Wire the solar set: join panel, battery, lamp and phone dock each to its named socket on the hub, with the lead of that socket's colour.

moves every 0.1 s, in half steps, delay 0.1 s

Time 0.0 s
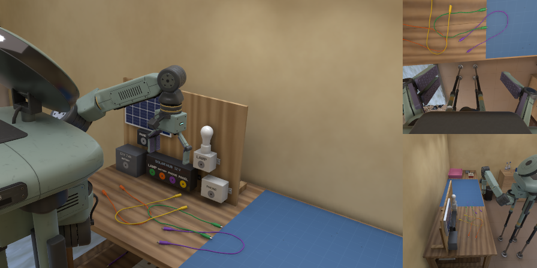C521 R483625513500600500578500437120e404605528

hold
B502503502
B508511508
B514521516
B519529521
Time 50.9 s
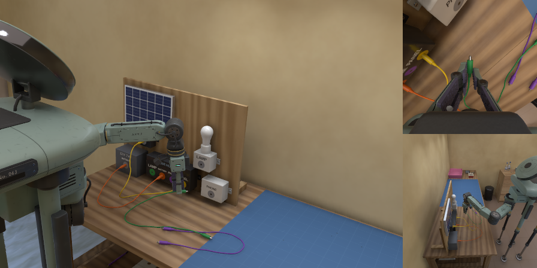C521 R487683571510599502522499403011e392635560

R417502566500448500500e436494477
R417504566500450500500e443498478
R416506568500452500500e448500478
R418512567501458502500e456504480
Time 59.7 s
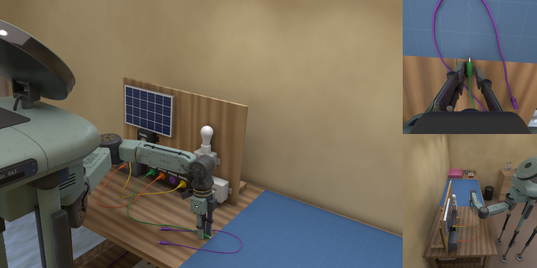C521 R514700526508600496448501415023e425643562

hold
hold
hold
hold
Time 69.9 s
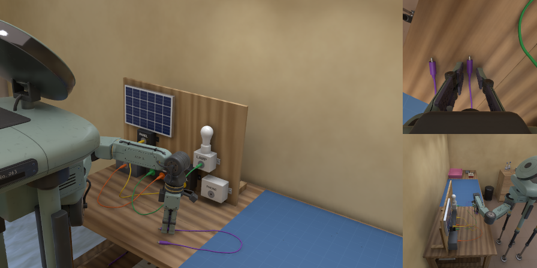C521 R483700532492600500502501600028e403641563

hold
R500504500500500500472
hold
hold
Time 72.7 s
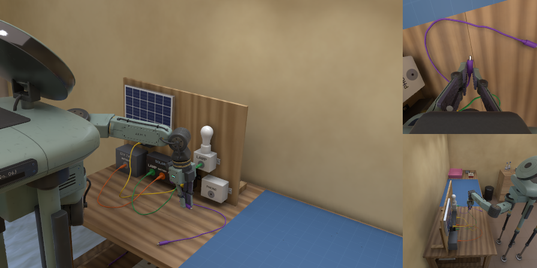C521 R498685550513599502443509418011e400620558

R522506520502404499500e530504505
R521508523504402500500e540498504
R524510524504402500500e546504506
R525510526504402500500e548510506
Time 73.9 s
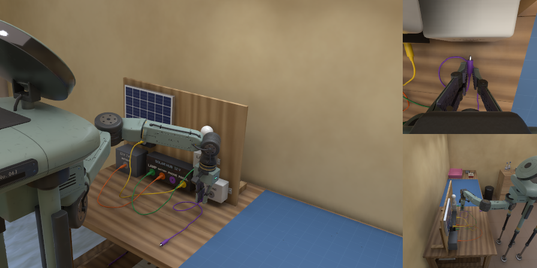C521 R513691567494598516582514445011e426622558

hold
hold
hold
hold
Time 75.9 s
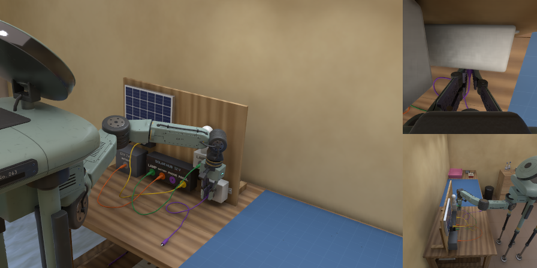C521 R518691574493599515584514447011e433624558

hold
hold
R500500500500498500517
hold
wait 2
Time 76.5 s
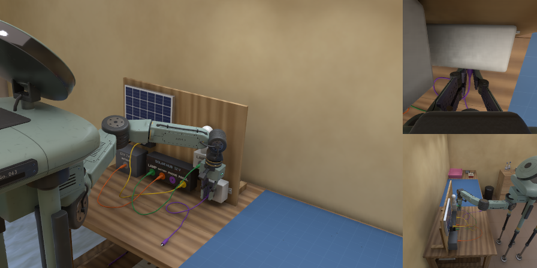C521 R518691575493599515584514448017e432624558

hold
hold
hold
hold
R491478482500502500500
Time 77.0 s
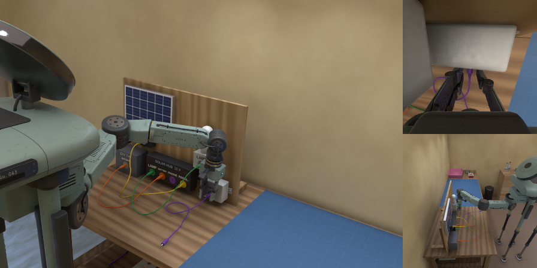C521 R518691574493599515584514448028e432624558

R480458461500508500500
R467458441500536500500e453470500
R457474430499566498500e434478503
R455488431496584497500e429494506
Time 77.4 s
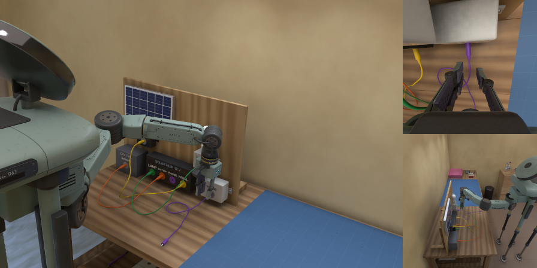C521 R513684565496599516574513434028e427620558

R457494439495592498500e429510507
R463498447494594501500e441520508
R467500450494596501500e446528508
R470500455494594501500e454532508
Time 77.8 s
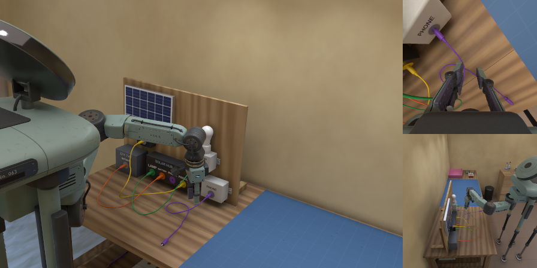C521 R505683552507599512516510402028e412621559

R469500458494594501500e463534506
R472502458495594503500e471534506
R472502458496594502500e482534505
R473502456497594504500e485530506
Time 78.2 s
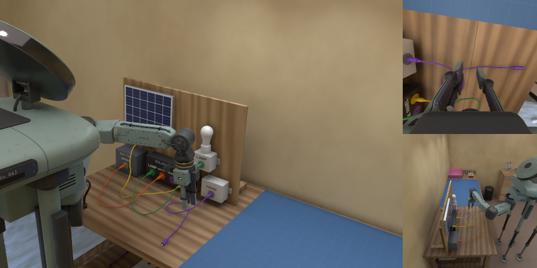C521 R498683543511599502449507414028e404628560

R472502456497594504500e496528505
R473502453496596505500e503530505
R472504454497594506500e507526505
R469506449498594505500e513524504
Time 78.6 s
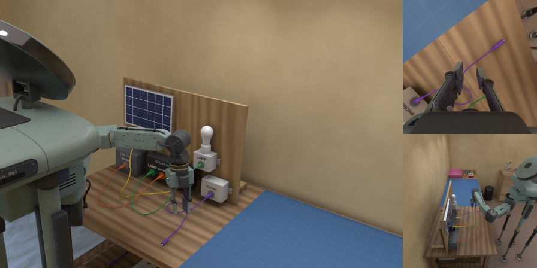C521 R492683533507600493406504468028e402634561

R467508445500590504500e513522504
R464516440500584504500e513520504
R465524441500574504500e513522504
R474534459499546503500e510524502
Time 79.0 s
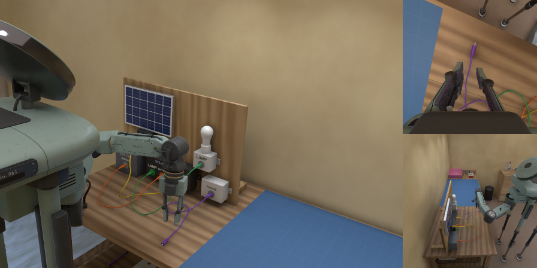C521 R484686520497600492407501536028e405640563

R488536481501520502500e499518503
R496526493
hold
R500502500
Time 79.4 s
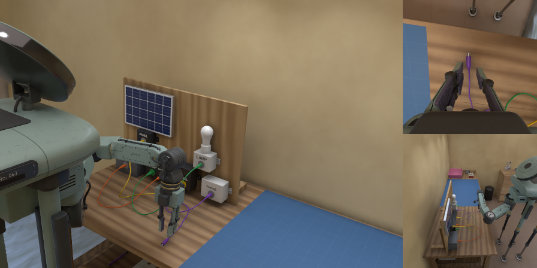C521 R482692517496600493411500545028e405643563

hold
hold
hold
R502514499497498499500
R504530498
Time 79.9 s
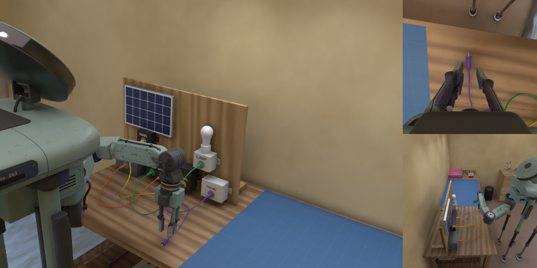C521 R482692517496600493410500545028e405643563

R502538499500498500500
R502536499
R500526500
R500514500
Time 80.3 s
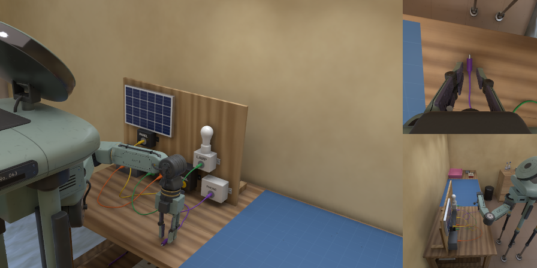C521 R483699517496600492410500543028e405647563

hold
hold
R500502500500500500472
hold
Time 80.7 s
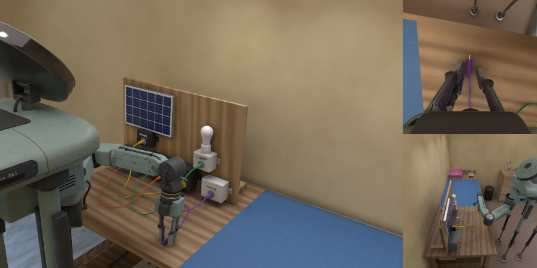C521 R483700517496600492410500543028e405648563

hold
hold
hold
hold
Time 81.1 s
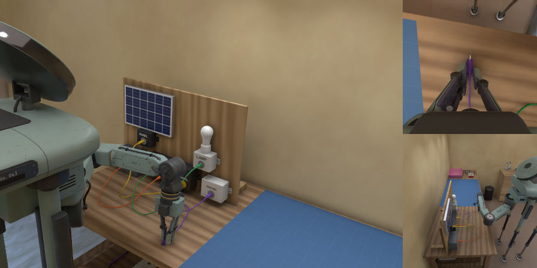C521 R483700517497600492410500543012e405648563

hold
hold
hold
hold
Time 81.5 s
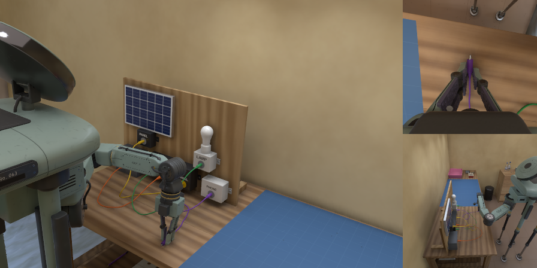C521 R483700517496600492410500543011e405648563

R497474499
R491446500e495470498
R468436508500496500500e461464495
R446442521500486500500
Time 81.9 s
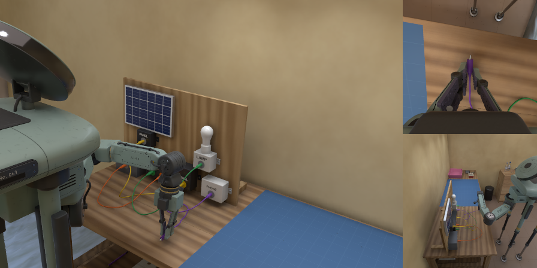C521 R480692517497600492409500542011e402643562

R448460552498462501500
R465478577498436501500
R480488587498418501500e433484479
R488492581501414502500e445476481
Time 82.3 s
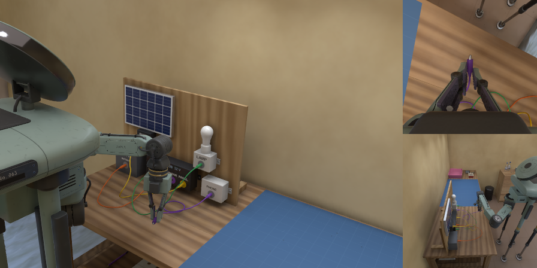C521 R472685531500600490400501502011e385641559

R491494574501410502500e459478483
R491498570500408500500e461482482
R494498566500408500500e467478484
R494498562502408499500
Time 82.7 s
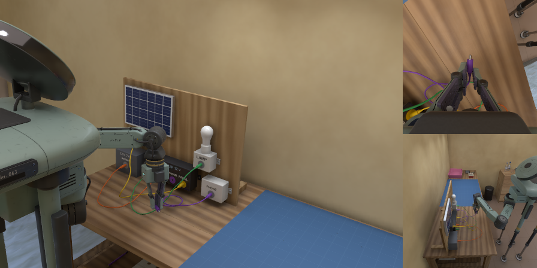C521 R470685545505599491416500446011e379637556

R494500562502408499500
R494502562500406500500e483482489
R494504562500406500500e490474489
R496506561500408500500e491476491
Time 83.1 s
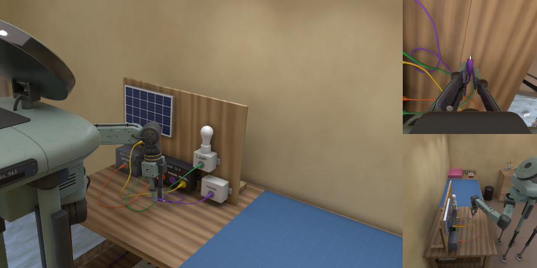C521 R469685558509599496469499405011e374634553

R495508564502408499500e499478494
R495508568502406499500e503480496
R496510570500408500500e510486502
R498512575500412500500e519486506
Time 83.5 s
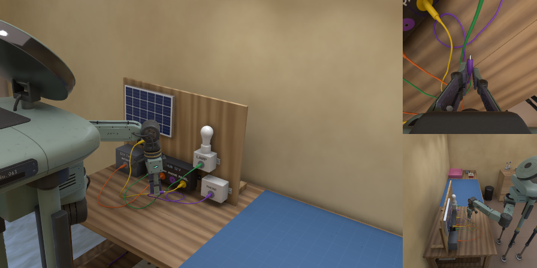C521 R468686572510599503536499407011e373629552

R504516581502420499500e528490510
R513518581503432501500e537494515
R520514564503456501500
R524510546502478499500
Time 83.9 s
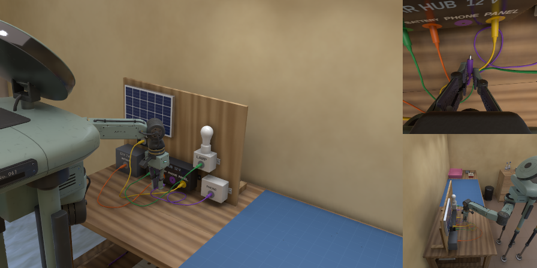C521 R469690589506600507579500439011e379627554

R517506525
R508502512
hold
hold
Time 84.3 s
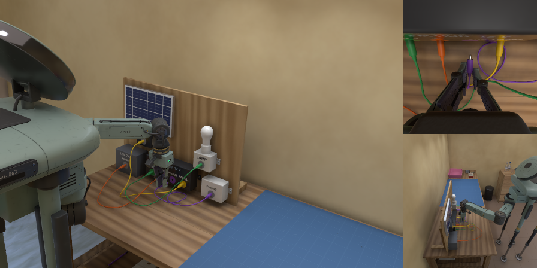C521 R472691594506599508583500444011e384628556

hold
R510498511498496501500
R518498522496494502500
R519500524
R514500518501498502500
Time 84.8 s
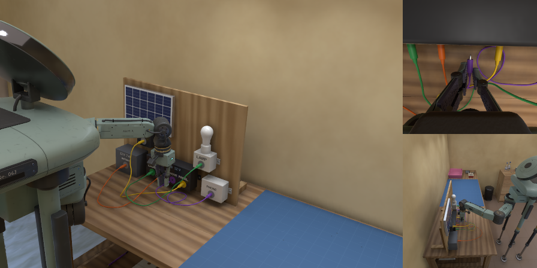C521 R475691596505600507584499446011e388629558

R510500515
R510500515
R509500513e513496502
R510500515e515496503
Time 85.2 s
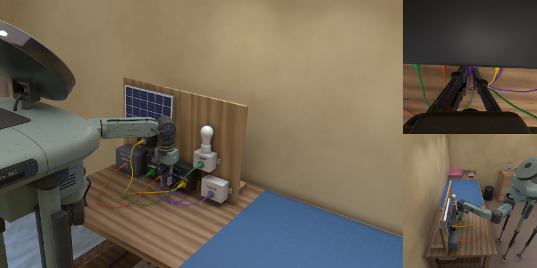C521 R476691599504600507584500446011e391630558

R515502519e515500503
R516502521
R511502517
hold
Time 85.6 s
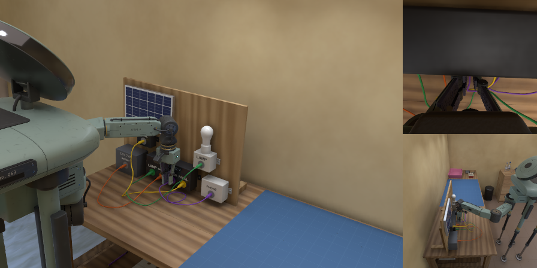C521 R477691601503600506584500446011e394629559

R510500515504500495500
hold
R508498512
R505498506
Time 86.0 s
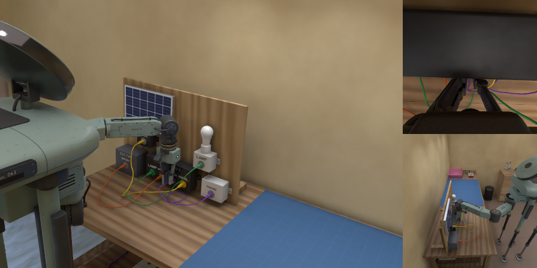C521 R478691601503600505584500446011e394630559

R502498499
R501498497
hold
hold
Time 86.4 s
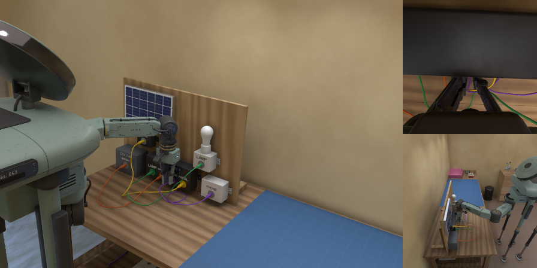C521 R478691601504600507584500446011e393629559

R500498500500500500517
hold
hold
R499500498
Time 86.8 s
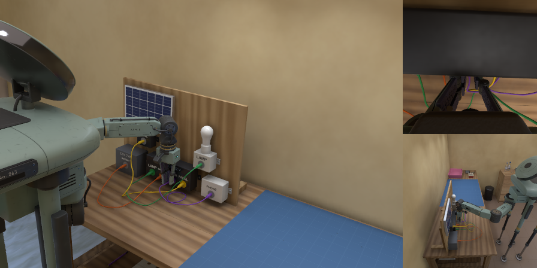C521 R478691601504600507584500446023e393629559

hold
R500500500
R495488494
R487466480
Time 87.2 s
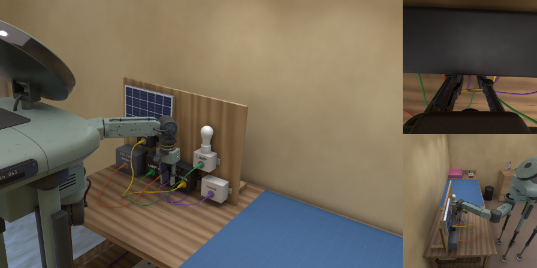C521 R477690600504600507584500446028e392629559

R473452460500500500540e461470482
R458454441500500500540e443464473
R444454432500502500540e432464465
R436450438500502500540e431470462
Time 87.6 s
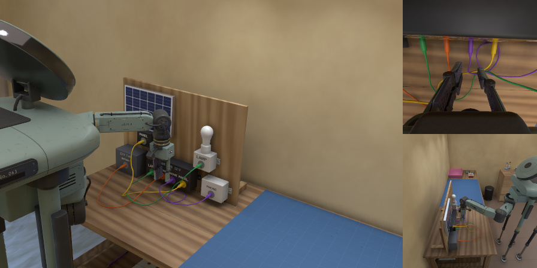C521 R469680589505600508584500446041e381622553

R431442450498502501540e430472457
R429436463e437472456
R429432472498502501500e443476455
R428428479e447476453
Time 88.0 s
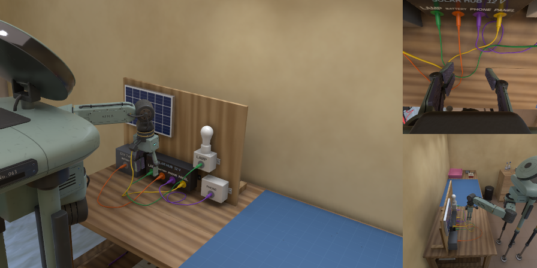C521 R456668581505600508584500445071e370617546

R430430482498502501500e452478455
R435434484e458482459
R443442487498502501500e467484463
R455454492
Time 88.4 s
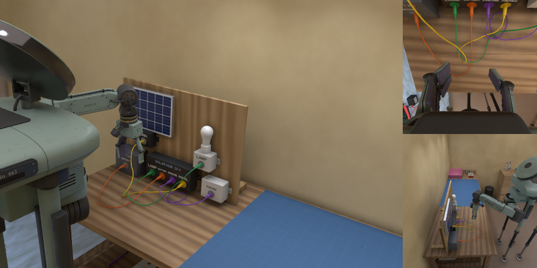C521 R442654577505600508583500444081e359613536

R472470494
R487486498
hold
R498500501
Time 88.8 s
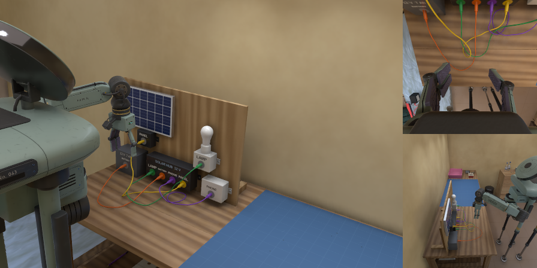C521 R437648576505600508583500444081e356611532

hold
hold
hold
hold
hold
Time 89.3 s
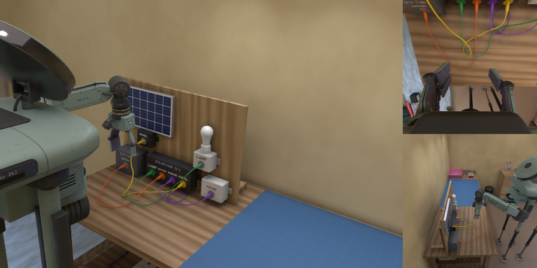C521 R437648576505600507583500444081e356611532

hold
hold
hold
hold
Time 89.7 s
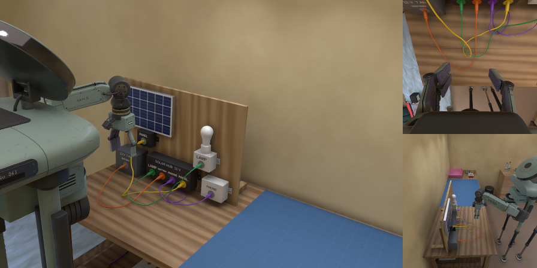C521 R437648576505600507583500444081e356611532

done
